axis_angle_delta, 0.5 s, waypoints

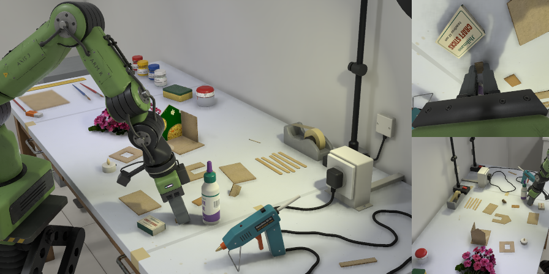R 37 -453 15, 12 -25 -96, 89 45 0, 15. Camera -997 -800 686, 88 24 -41, 25 -97 -4

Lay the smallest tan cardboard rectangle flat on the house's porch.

position: 2.8 0.7 2.6; rotation: 0.34 -0.17 0.92 0.4; gripper: 1.3
